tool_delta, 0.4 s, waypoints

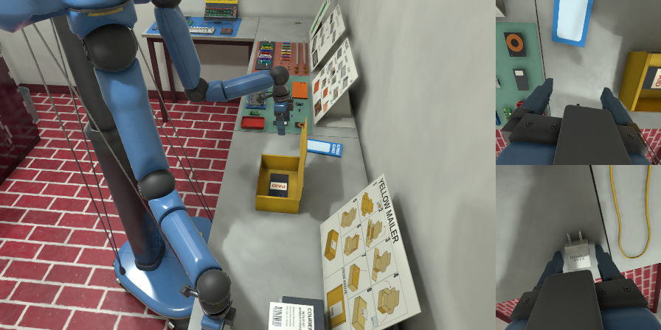R -80 954 413, 0 100 1, -28 1 -96, 62. L 148 854 1211, 14 99 -4, -27 0 -96, 94. Base. Camera 1773, 0 66 75, 100 0 0

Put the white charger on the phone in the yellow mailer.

R500500503500500500460 L500500500 B500500500
